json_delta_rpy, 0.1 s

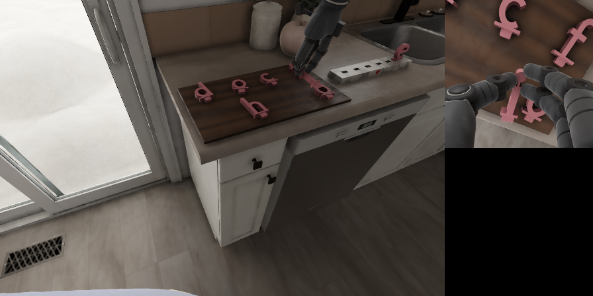R 797 35 92, 13 15 -98, 92 -39 6, 5, tips 0 -14 176, 15 15 178, -15 13 177. Base. Head 22 47. Camera 129 28 403, 63 26 -73, 37 -93 0

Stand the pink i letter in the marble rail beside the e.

{"arm": {"position": {"x": 20.0, "y": -16.3, "z": 5.6}, "rotation": {"roll": 3.8, "pitch": -3.1, "yaw": -0.8}, "grip": 0.00}}
